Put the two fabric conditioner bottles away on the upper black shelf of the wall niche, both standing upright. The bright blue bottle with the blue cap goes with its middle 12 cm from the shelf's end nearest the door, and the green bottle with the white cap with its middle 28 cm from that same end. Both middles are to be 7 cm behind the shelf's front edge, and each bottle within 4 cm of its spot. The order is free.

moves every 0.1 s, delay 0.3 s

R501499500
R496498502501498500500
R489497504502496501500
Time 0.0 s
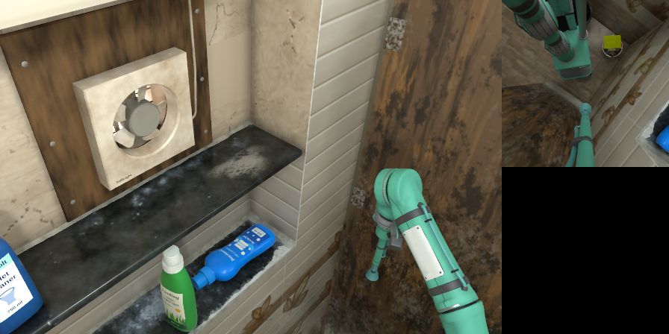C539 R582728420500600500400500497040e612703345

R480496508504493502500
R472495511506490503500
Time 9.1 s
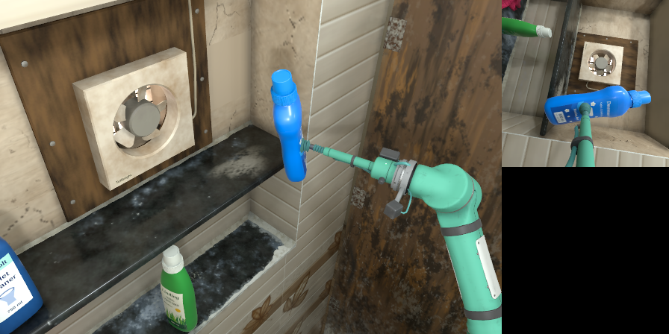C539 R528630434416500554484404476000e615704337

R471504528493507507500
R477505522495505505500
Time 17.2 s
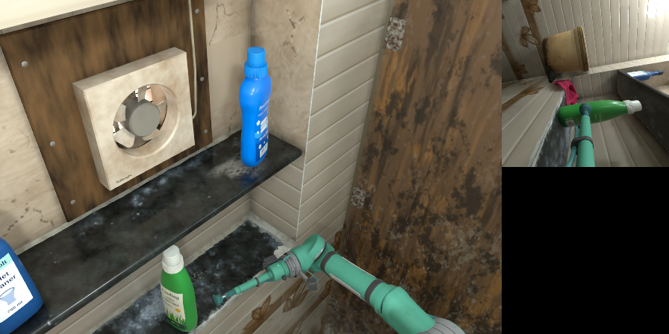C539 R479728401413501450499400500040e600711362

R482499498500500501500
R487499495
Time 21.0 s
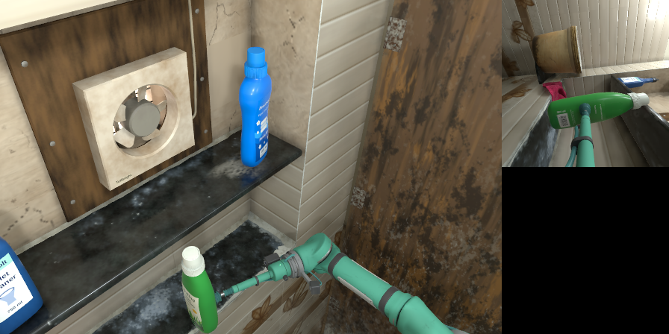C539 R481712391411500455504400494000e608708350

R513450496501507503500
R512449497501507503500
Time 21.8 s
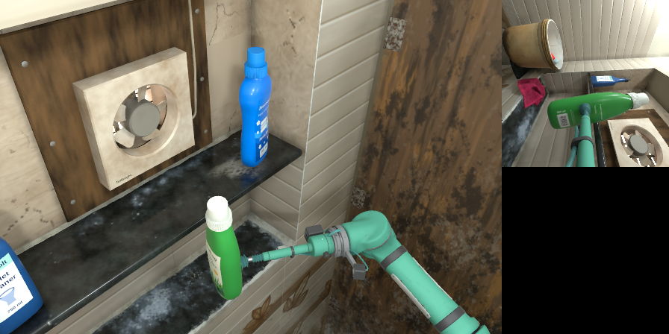C539 R496670386403499475504401489000e621706333

R504451511498514504500
R501454516498515504500
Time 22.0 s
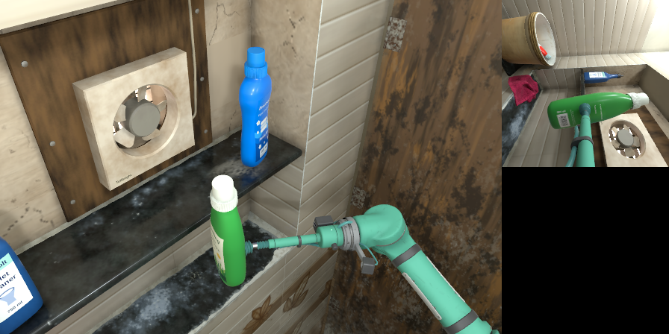C539 R498659386402497483505401490000e622706331

R495462523497516504500
R488471531497516503500
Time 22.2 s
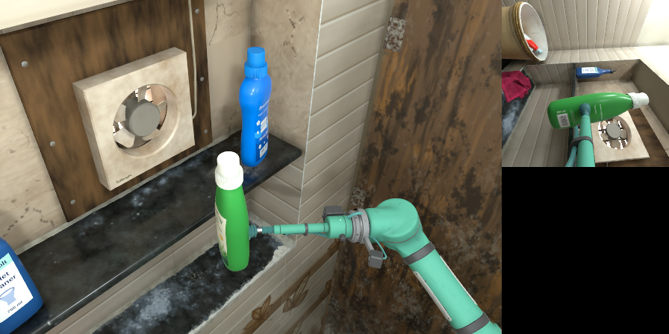C539 R500648388400495492506401490000e622706331

R480481537497515502500
R474488542496514501500
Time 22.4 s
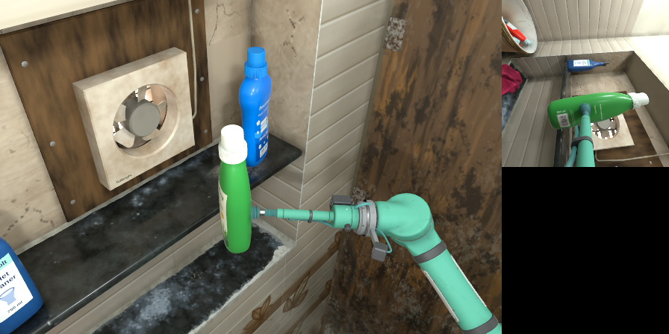C539 R500638391400493503506401491000e622705332

R472495543496512500500
R472500540497510499500
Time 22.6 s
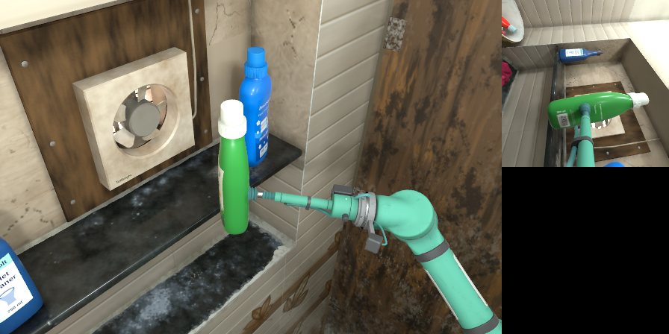C539 R499631397402492516507400493000e620704336

R476504533498508499500
R480505525499505499500
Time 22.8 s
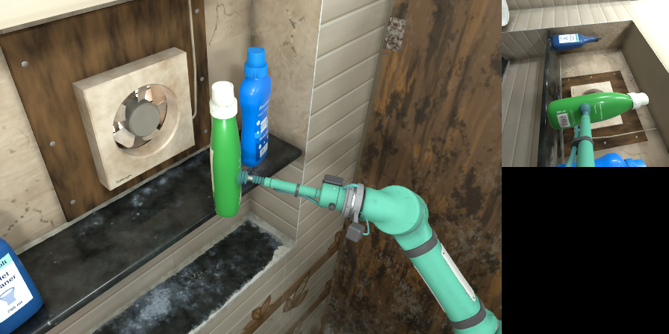C539 R494628406404493527506400496000e615703342

R486506517499503500500
R489508512
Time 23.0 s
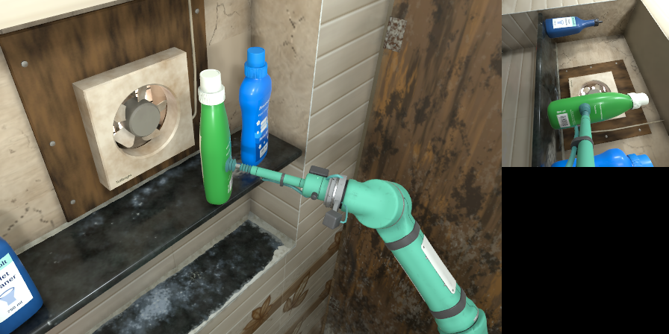C539 R488629414406496535504400498000e608703348

R494505506
hold
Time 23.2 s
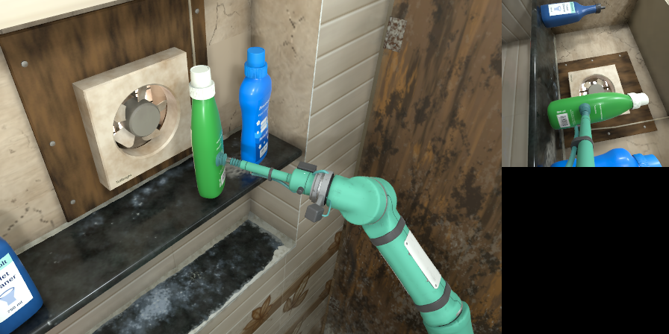C539 R483630420408497539503400499000e604704351

R499499502
R499499502501500500500
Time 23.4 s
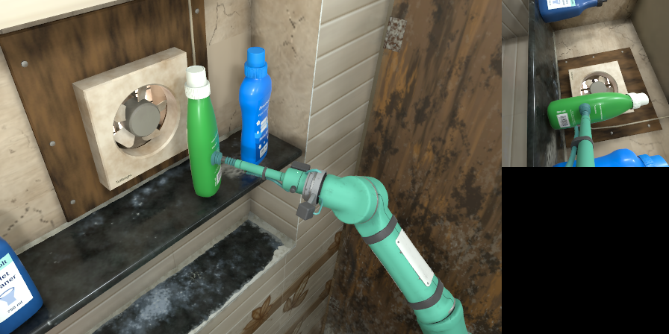C539 R481632422408497540503400500000e603704352

R498499502
hold
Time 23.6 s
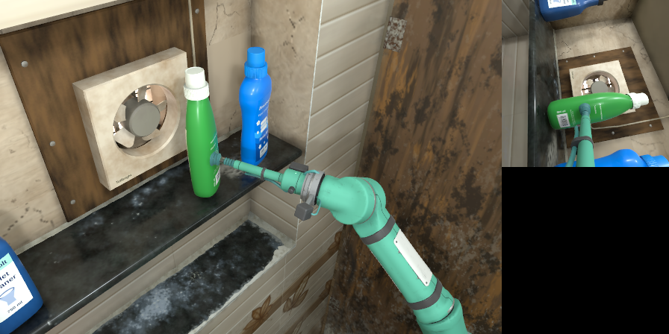C539 R481632423408497540503400500000e603704352

R498501501502500501500
R498504502503500502500
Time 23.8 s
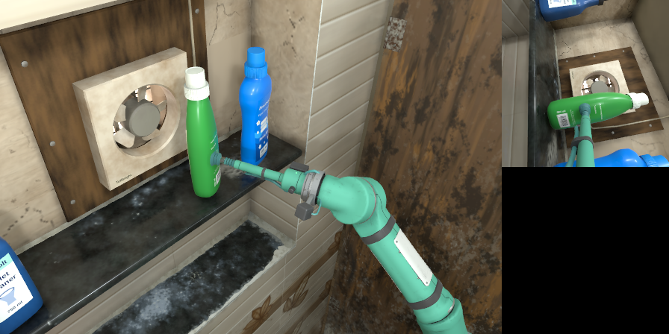C539 R481632423408497540503400500000e603704352

R498504502
R499504502502501501500
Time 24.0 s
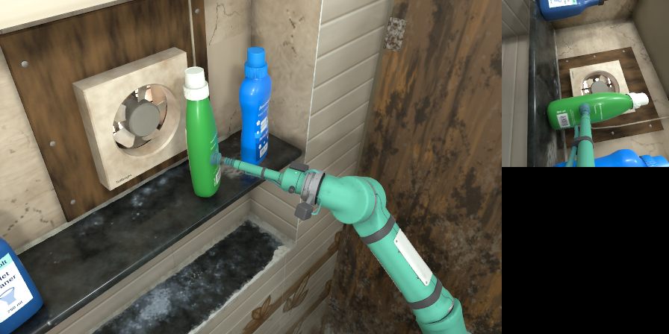C539 R481632423408497540503400500000e603704352

R498505502
R499505501501500501500
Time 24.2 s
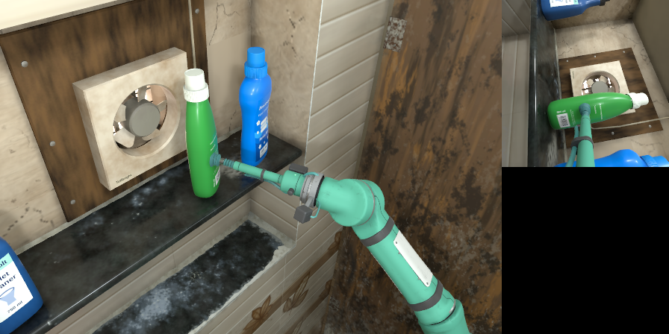C539 R481633423408495540504400498000e605704351

R499505501
R499505501
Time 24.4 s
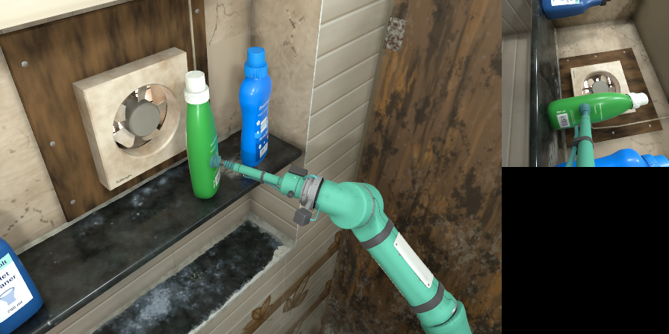C539 R481635423409495540504400497000e606704349

R497507502
R497499502
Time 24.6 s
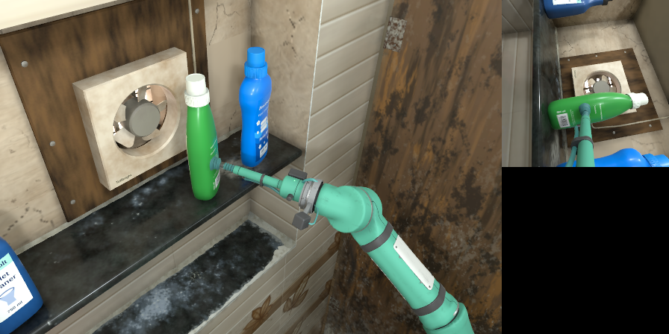C539 R481636423409494540505400496000e607704348

hold
R497499502500500500500
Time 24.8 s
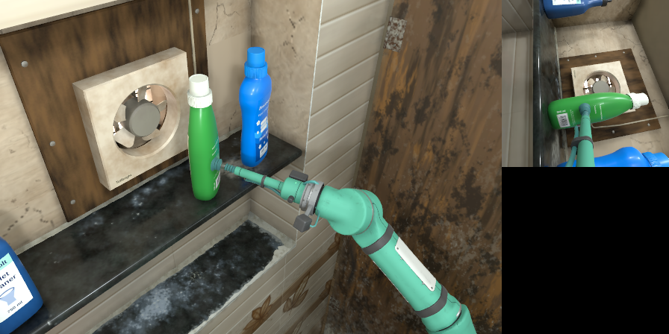C539 R481636423409492540507400495000e609704347

hold
hold
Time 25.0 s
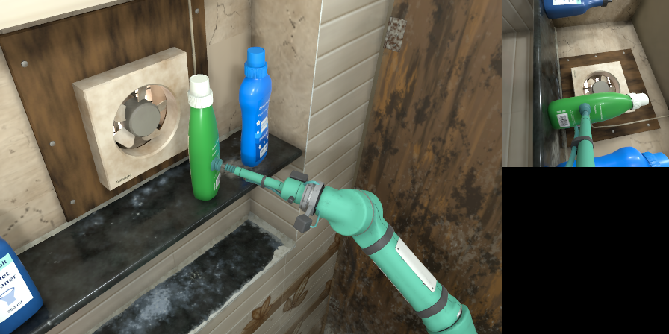C539 R481636423409493540506400496000e608704348

hold
R498501502500500500530
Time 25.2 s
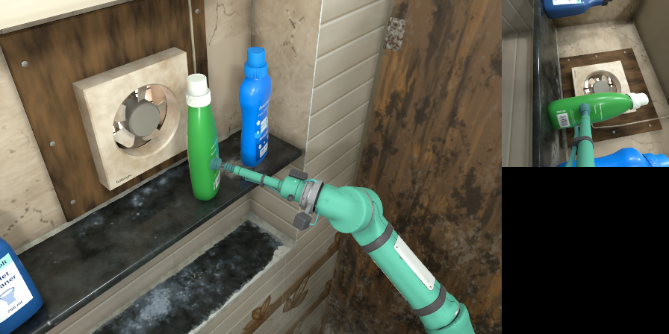C539 R481636423409493540505400496000e607704348

hold
hold
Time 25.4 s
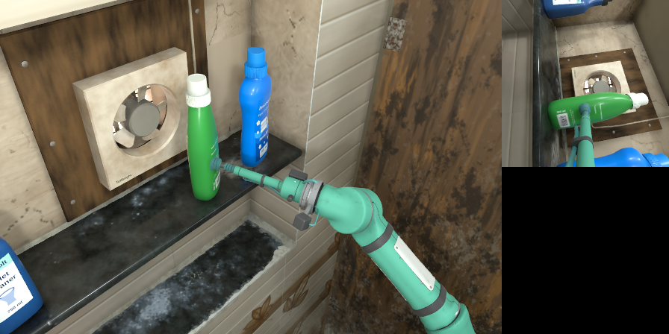C539 R481636423409493540505400496000e607704348

hold
hold
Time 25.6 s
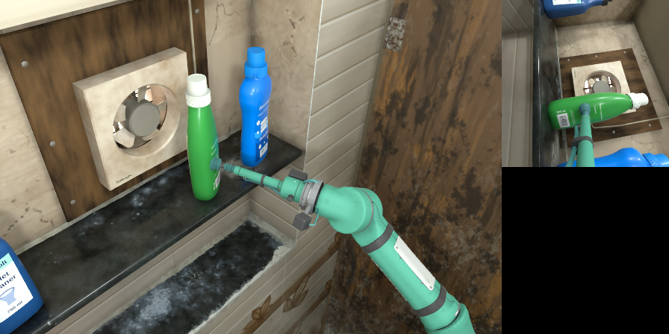C539 R481636423409493540505400496000e608704348

hold
R500500501
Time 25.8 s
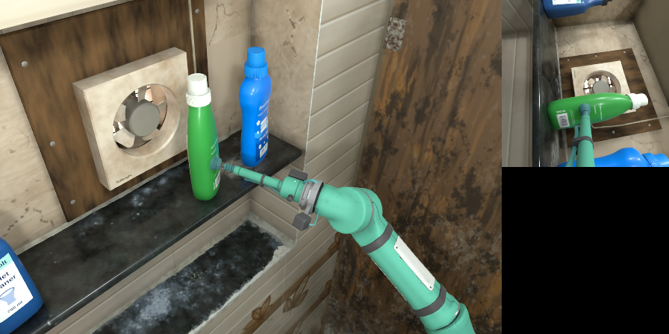C539 R481636423409493540506400496040e608704348

R502500500
R507500498
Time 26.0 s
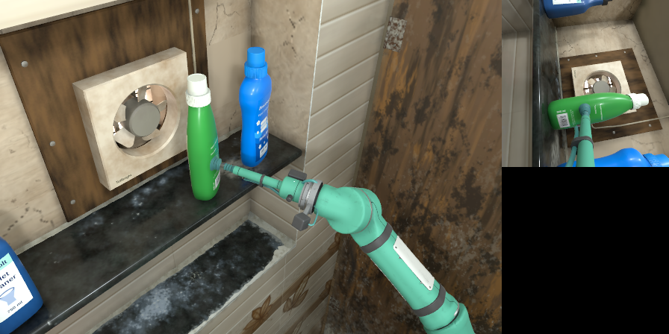C539 R481636423409493540505400496040e608704348

R514500495
R523498490
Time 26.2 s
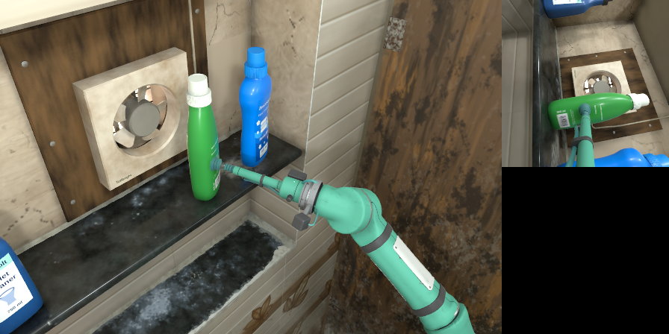C539 R481636423409493540505400496040e608704348

R532497486
R537498484
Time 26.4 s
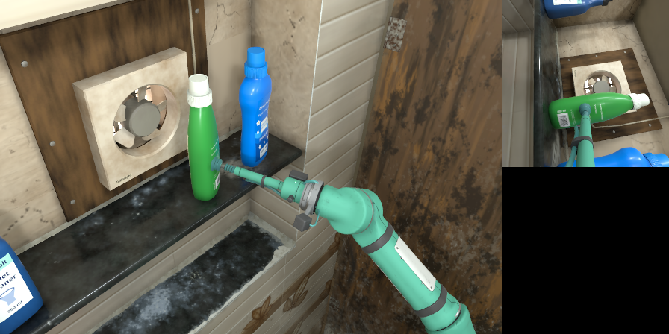C539 R482636423409494540505400496040e609704347

R538499484
R534499486
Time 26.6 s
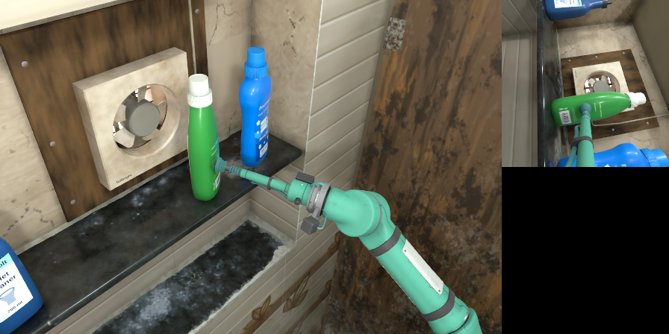C539 R486636421409493540505400496040e613704344

R526500490
R515500494
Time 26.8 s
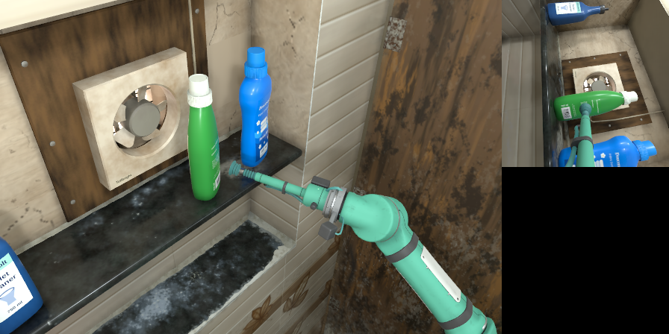C539 R494636417409493540506400496040e619704339

R506500498
hold
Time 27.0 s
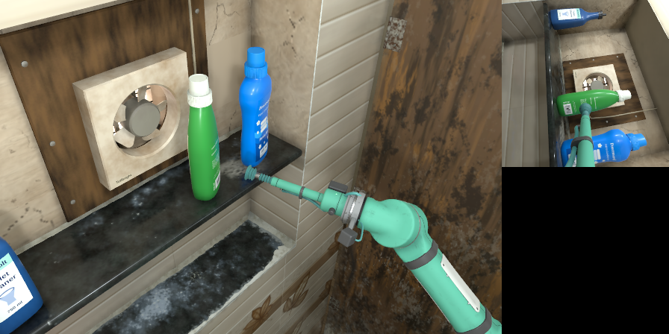C539 R502636414409493540506400496040e624705334

hold
hold
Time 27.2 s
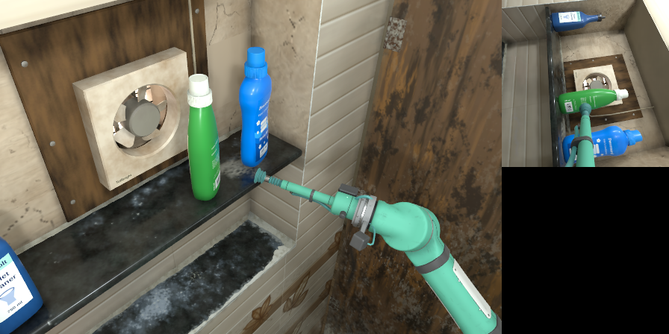C539 R505636412409493540506400496040e626706331

hold
R502499501
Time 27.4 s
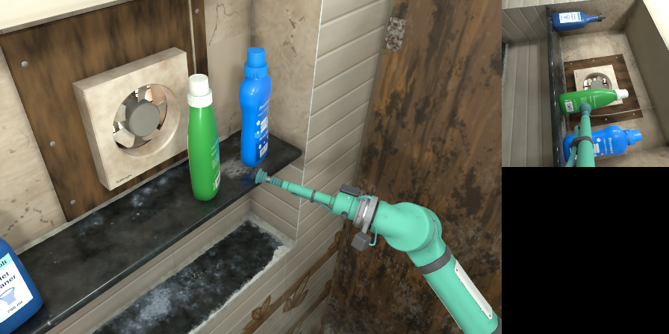C539 R505636412409493540505400496040e626706331

R503499503
hold
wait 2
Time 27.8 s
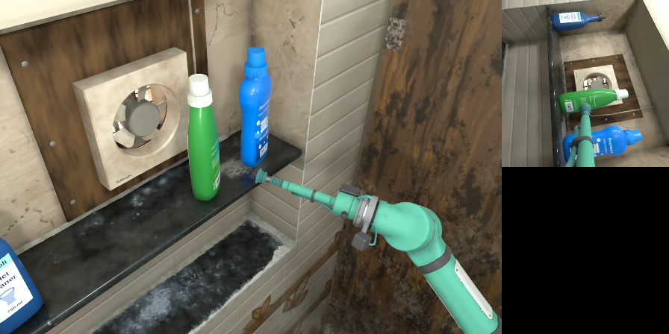C539 R506636412409493540505400496040e626706331

hold
hold
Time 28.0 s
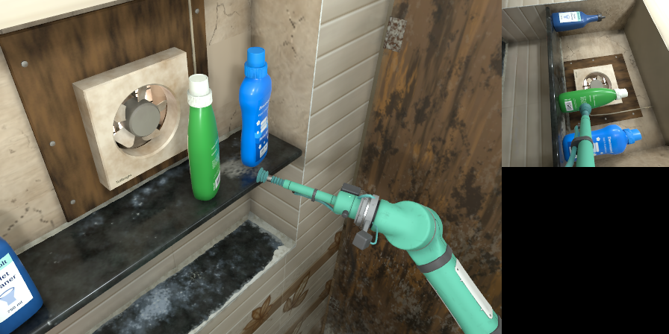C539 R506636413409493540505400496040e625705331

hold
hold
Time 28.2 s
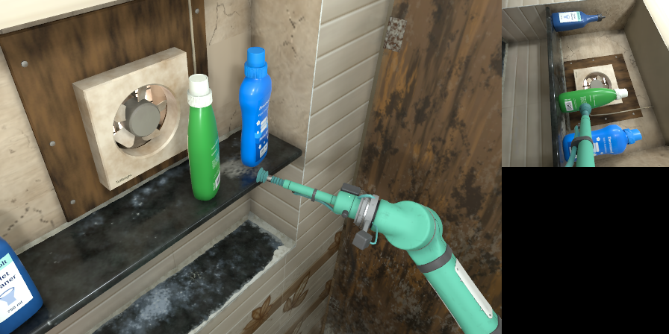C539 R506636413409493540505400496040e625705331

hold
hold
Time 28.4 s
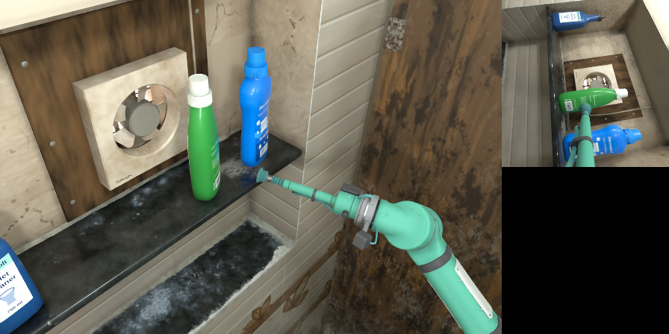C539 R506636413409493540505400496040e625705331

hold
hold
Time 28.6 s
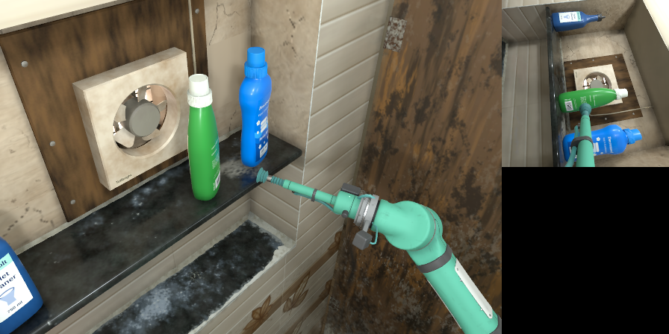C539 R506636413409493540505400496040e625705331

hold
hold
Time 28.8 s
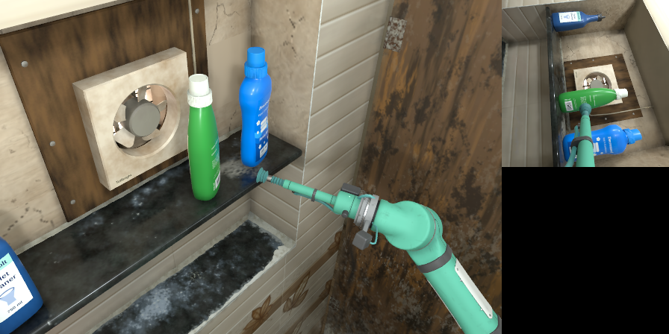C539 R506636413409493540505400496040e625705331

done
